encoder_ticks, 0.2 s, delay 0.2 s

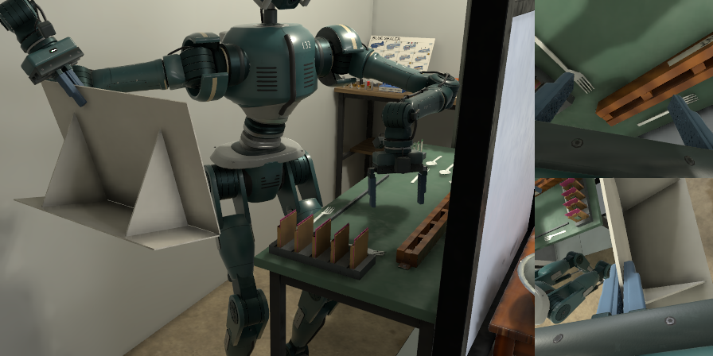R joints 118 107 -76 87 -64 115 -30, 259 -557 392, 37 46 -81, 48 -84 -26, 3. L joints 72 35 -83 102 69 -85 -134, 470 117 108, 13 -4 -99, 35 94 1, 110. Torso joints 408. Base. Camera 1429 -716 623, -84 42 -34, 45 89 -1
3389,3270,1185,3036,1320,3357,1711,3,2865,2446,1105,3203,2833,1085,519,110,408,0,0,2048

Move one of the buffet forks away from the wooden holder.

3391,3271,1186,3036,1323,3356,1711,0,2851,2445,1130,3173,2823,1078,683,110,408,0,0,2048
